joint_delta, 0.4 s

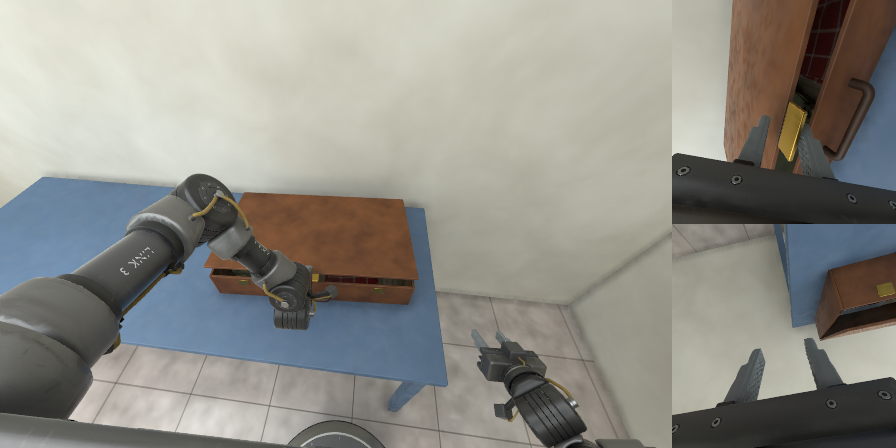R joints 28 58 -110 121 71 -43 -140, 397 -340 207, 82 2 -57, -2 100 0, 48. L joints 75 4 -142 95 -36 -73 89, 548 128 172, 82 1 -58, -58 -1 -82, 34. Torso joints 945. Base. Head 5 48. Camera 129 7 879, 67 6 -74, 9 -100 0

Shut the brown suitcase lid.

R501500500499498500502500 L491487478480522502500499 B500500500
